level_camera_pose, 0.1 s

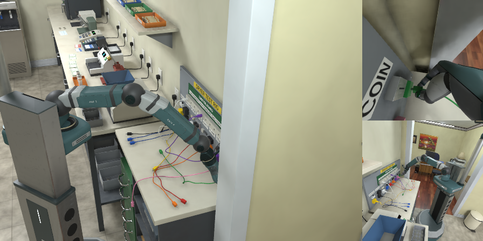R 207 1104 1389, 43 72 54, 13 54 -83, 2, tips 12 33 124, 17 54 126, 7 44 63. Base. Camera 2007, 0 50 87, 100 0 0
R552776597543572554513554417002t500500500i500500500m500500500 B500500500

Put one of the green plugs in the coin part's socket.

R553775598543572554509556418000t506526489i505471486
